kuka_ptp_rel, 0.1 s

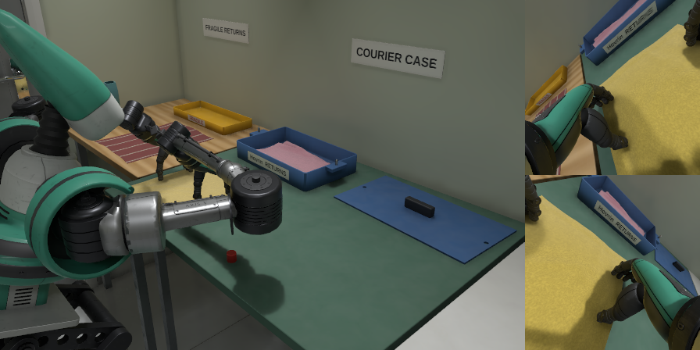R joints 112 33 -84 124 57 -96 90, 501 -19 24, 1 0 -100, 100 -5 1, 82, tips 15 -2 125, 21 95 126, 4 96 126, -12 96 121, -28 97 106. L joints 118 71 -89 135 63 -77 65, 509 188 23, 1 0 -100, -100 3 -1, 81, tips 15 2 124, 21 -95 125, 4 -95 125, -12 -95 122, -27 -95 107. Torso joints 87. Base. Camera -122 -961 601, 58 69 -42, 76 -65 -2

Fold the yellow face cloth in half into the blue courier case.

R: PTP_REL {A1 -0.25, A2 0.03, A3 -0.17, A4 0.18, A5 -0.32, A6 0.04, A7 0.19}
R: GRIP(81.9)
L: PTP_REL {A1 -0.25, A2 -0.04, A3 -0.11, A4 0.00, A5 -0.33, A6 0.15, A7 0.12}
L: GRIP(81.2)
